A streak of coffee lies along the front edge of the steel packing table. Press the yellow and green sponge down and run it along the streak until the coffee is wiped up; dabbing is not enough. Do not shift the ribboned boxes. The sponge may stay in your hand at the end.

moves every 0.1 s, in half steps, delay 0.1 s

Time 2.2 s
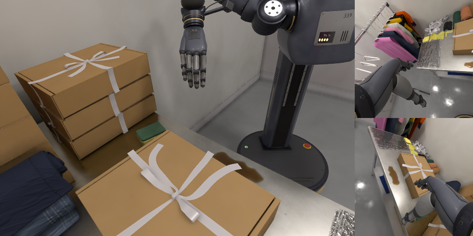C537 R510569398500600500492500400096t515488623i521606624m504606625r487607622l472604602e518509500 L607529353500600500508500600096t515512623i521394624m504394625r487393622l472396602e687501386

hold
R497502497501504503500
R491504495501508504500
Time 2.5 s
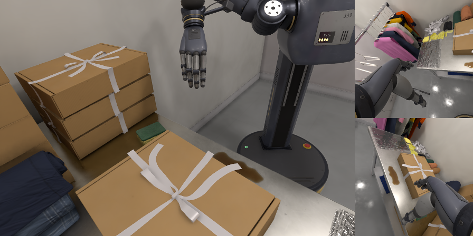C537 R510569398500600500491500400096t515488623i521606624m504606625r487607622l472604602e518509500 L607529353500600500508500600096t515512623i521394624m504394625r487393622l472396602e687501386

R480512490504514508500
R469520486507524511500
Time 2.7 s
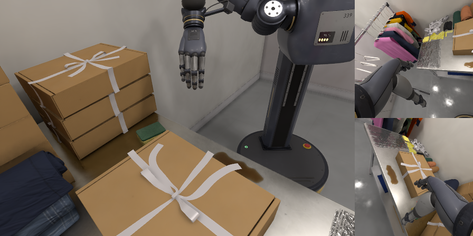C537 R508570397497600502486501401096t515488623i521606624m504606625r487607622l472604602e518506498 L607529353500600500508500600096t515512623i521394624m504394625r487393622l472396602e687501386

R460526481508530515500
R456530480508530515500
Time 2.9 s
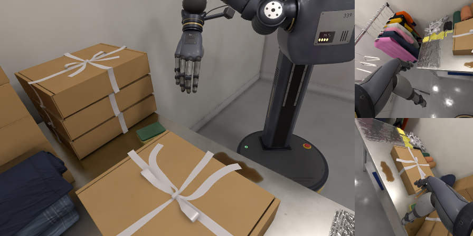C537 R503573395492600505475503403096t515488623i521606624m504606625r487607622l472604602e519501492 L607529353500600500508500600096t515512623i521394624m504394625r487393622l472396602e687501386

R456534480508530515500
R453538481507532517500
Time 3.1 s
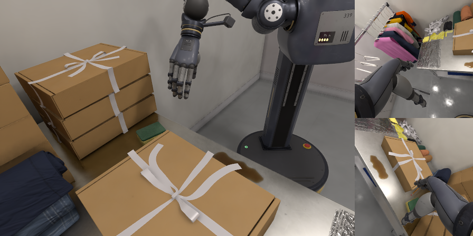C537 R500576393489599508467504406096t515488623i521606624m504606625r487607622l472604602e519499489 L607529353500600500508500600096t515512623i521394624m504394625r487393622l472396602e687501386

R450542484507532517500
R448546486505530516500
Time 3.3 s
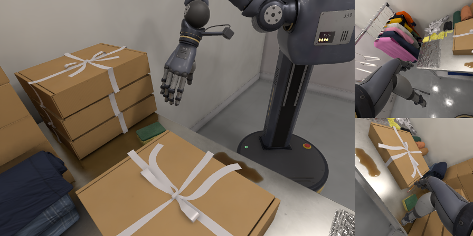C537 R494580392484598513456505410096t515488623i521606624m504606625r487607622l472604602e519496481 L607529353500600500508500600096t515512623i521394624m504394625r487393622l472396602e687501386

R446552485505530516500
R443556487507532517500
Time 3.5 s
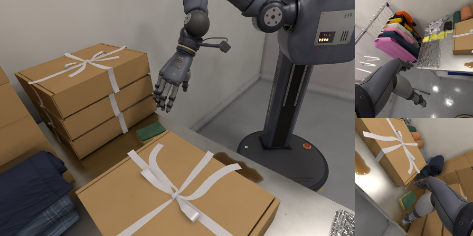C537 R487586390479596518444504417096t515488623i521606624m504606625r487607622l472604602e515498471 L607529353500600500508500600096t515512623i521394624m504394625r487393622l472396602e687501386

R441560488507532519500
R439564487505530518500e468550434
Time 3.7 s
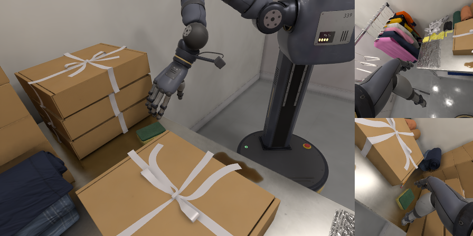C537 R482591389477595523436503423096t515488623i521606624m504606625r487607622l472604602e514500467 L607529353500600500508500600096t515512623i521394624m504394625r487393622l472396602e687501386

R442562490505528516500e474552437
R448558492506526514500e478552443
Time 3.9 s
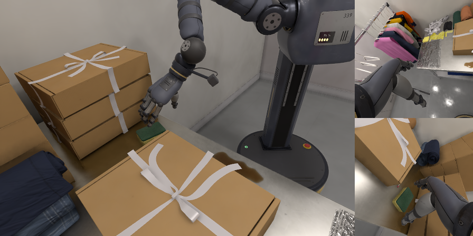C537 R474600388473592529426499432096t515488623i521606624m504606625r487607622l472604602e509508457 L607529353500600500508500600096t515512623i521394624m504394625r487393622l472396602e687501386

R460546494503520511500
R474532496501512509500
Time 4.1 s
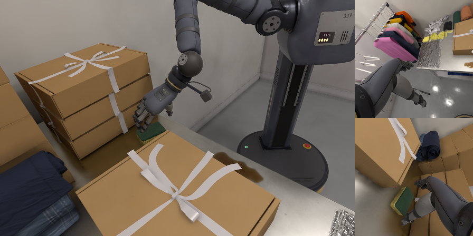C537 R469605387472590532421497438096t515488623i521606624m504606625r487607622l472604602e507513452 L607529353500600500508500600096t515512623i521394624m504394625r487393622l472396602e687501386

R487516500
R496504501499502502500
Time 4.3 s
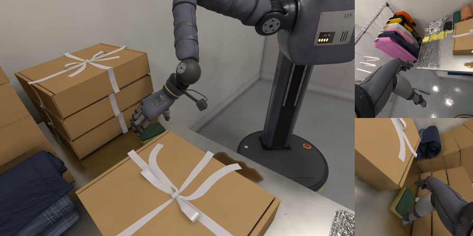C537 R468607387471590533420496440096t515488623i521606624m504606625r487607622l472604602e507515451 L607529353500600500508500600096t515512623i521394624m504394625r487393622l472396602e687501386

hold
hold
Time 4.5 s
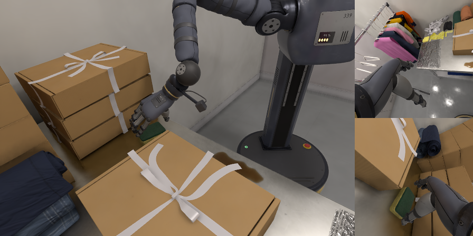C537 R467607387471590533420496441096t515488623i521606624m504606625r487607622l472604602e506515450 L607529353500600500508500600096t515512623i521394624m504394625r487393622l472396602e687501386

hold
R499510504
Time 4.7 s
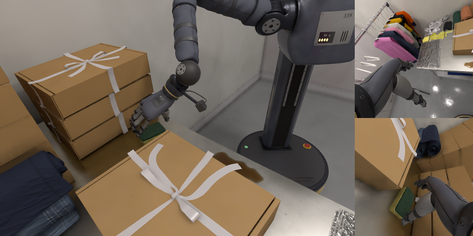C537 R467607387471590533420496441096t515488623i521606624m504606625r487607622l472604602e506515450 L607529353500600500508500600096t515512623i521394624m504394625r487393622l472396602e687501386

R497520510
R491536516
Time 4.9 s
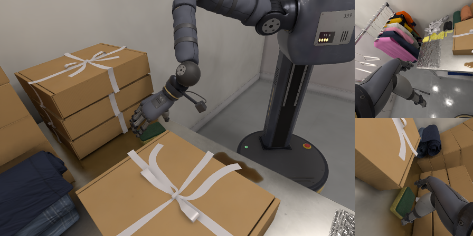C537 R467609388471590533420496441096t515488623i521606624m504606625r487607622l472604602e506517450 L607529353500600500508500600096t515512623i521394624m504394625r487393622l472396602e687501386

R488544517t500504501i500496501m500496500r500496500l500497502
R489540515t500511501i500489501m500488500r500488500l500491504
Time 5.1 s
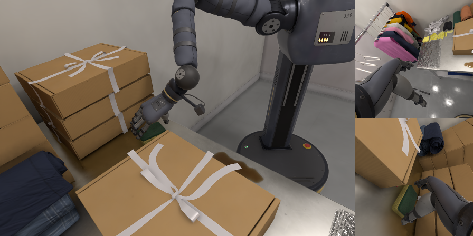C537 R466613389471590533420496441096t515488623i521606624m504606625r487607622l472604602e505518451 L607529353500600500508500600096t515512623i521394624m504394625r487393622l472396602e687501386

R491528510t500504501i500498500m500499500r500494500l500496502
R496514507t500503500i500497500m500498500r500499500
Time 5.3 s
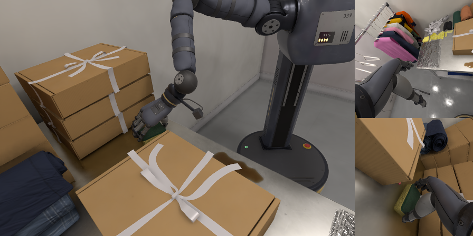C537 R465617391471590533420496441090t515494624i521599625m504599625r488598622l472598606e504522451 L607529353500600500508500600096t515512623i521394624m504394625r487393622l472396602e687501386

R499506504t500502501m500499500r500495500l500498501
Rt500510502i500493501m500495500l501495502
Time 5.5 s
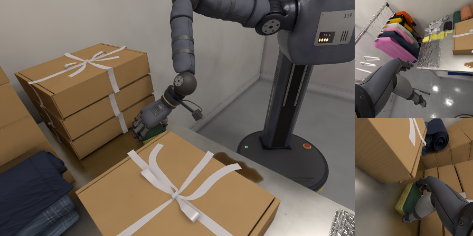C537 R464618391471590533420496441092t515494624i521600625m504601625r487599622l472599605e504522451 L607529353500600500508500600096t515512623i521394624m504394625r487393622l472396602e687501386

Rt500517502i500491502m500495500
Rt501520501i500489501m500495500
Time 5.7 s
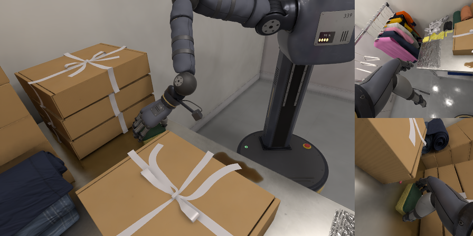C537 R464618391471590533420496441084t514498625i521597625m504597625r488594622l472595607e504522451 L607529353500600500508500600096t515512623i521394624m504394625r487393622l472396602e687501386

Rt501517501i500491501
Rt501514500i500491501m500496500r500498500l500499501
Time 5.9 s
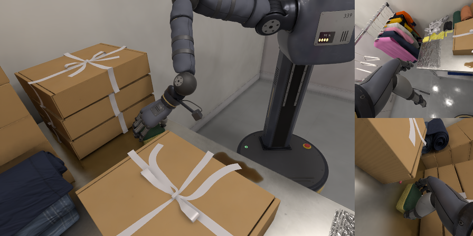C537 R464618391471590533420496441074t515505626i521593626m504596625r488593622l473594607e504522451 L607529353500600500508500600096t515512623i521394624m504394625r487393622l472396602e687501386

Rt501512500i500492501m500495500r500497500l500498501
Rt501510499i500493500r500497500
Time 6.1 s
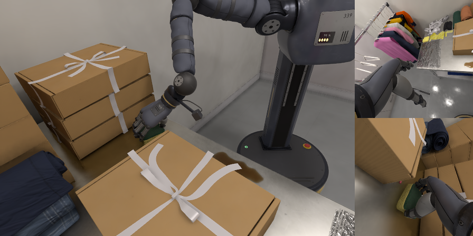C537 R464618391471590533420496441071t515507626i521592626m504595625r488593622l473594607e504522451 L607529353500600500508500600096t515512623i521394624m504394625r487393622l472396602e687501386

Rt501506500r500497500l500497501
Rt501503500i500496500r500496500l500498501
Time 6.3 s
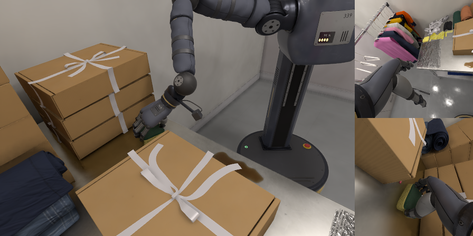C537 R464617391471590533420496441069t515508625i521591626m504593625r488591622l473592608e504522451 L607529353500600500508500600096t515512623i521394624m504394625r487393622l472396602e687501386

R501494498t500501500i500497500r500496500l500497501e504490495
R503484497500496500500t500500499i500498500
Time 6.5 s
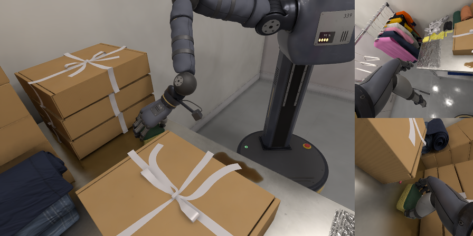C537 R464617391471590533420496441071t515505625i521591626m504593625r488589622l473590609e504521451 L607529353500600500508500600096t515512623i521394624m504394625r487393622l472396602e687501386

R511468497500488500500t500500499m500499500
R525450501500480500500i500498500
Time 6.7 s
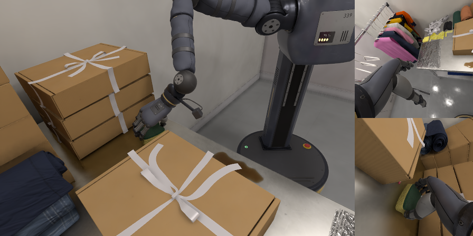C537 R465615391470590533421496439074t515503625i521592625m504592625r488588622l473589609e504520451 L607529353500600500508500600096t515512623i521394624m504394625r487393622l472396602e687501386

R543444511500472500500t501502500r500498500
R559456527500468500500l500499500
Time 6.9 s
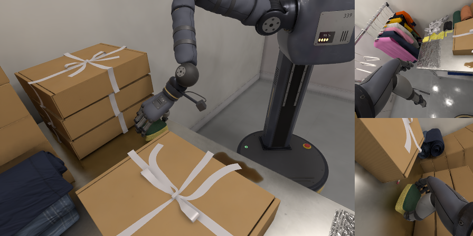C537 R469608391466590529429495430077t515501624i521593625m504592625r488587622l473589609e507513456 L607529353500600500508500600096t515512623i521394624m504394625r487393622l472396602e687501386

R570470537500466500500e531440543
R574478538500464500500e531446543
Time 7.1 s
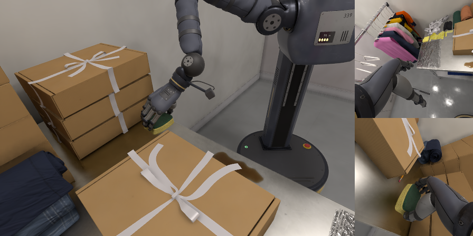C537 R474605394463590525436495424077t515500624i521593625m504592625r488586622l473588609e508509459 L607529353500600500508500600096t515512623i521394624m504394625r487393622l472396602e687501386

R570482532502462501500t500503501
R563488520503464499500
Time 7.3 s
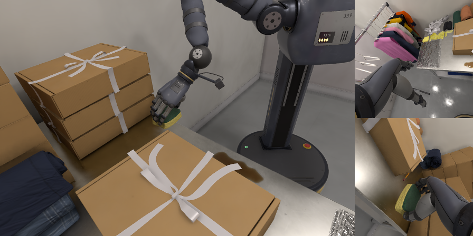C537 R484603398459589519450495414078t515500624i521593625m504592625r488586622l473588609e513501466 L607529353500600500508500600096t515512623i521394624m504394625r487393622l472396602e687501386

R555494507501464498500
R548498494501464498500i500498500
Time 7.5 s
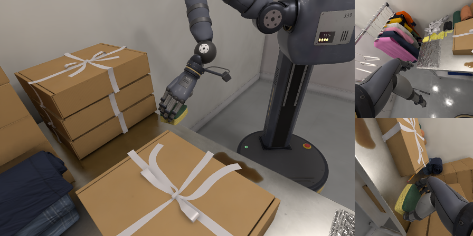C537 R490602399457589513462495408079t515499624i521593625m504592625r488586622l473588609e514500469 L607529353500600500508500600096t515512623i521394624m504394625r487393622l472396602e687501386

R543500484500464500500
R539504477500464500500
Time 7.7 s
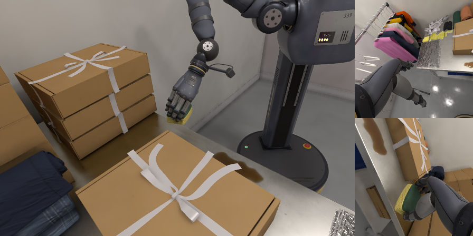C537 R494602397456589507475495403079t515499624i521593625m504592625r488586622l473588609e514500471 L607529353500600500508500600096t515512623i521394624m504394625r487393622l472396602e687501386

R537508470500462500500
R530508463500462500500
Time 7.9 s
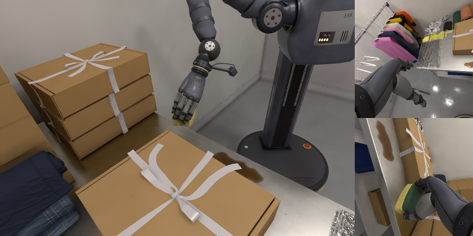C537 R498603394455589501488496401079t515499624i521593625m504592625r488586622l473588609e513501472 L607529353500600500508500600096t515512623i521394624m504394625r487393622l472396602e687501386

R528510456501464498500
R527512454501464498500
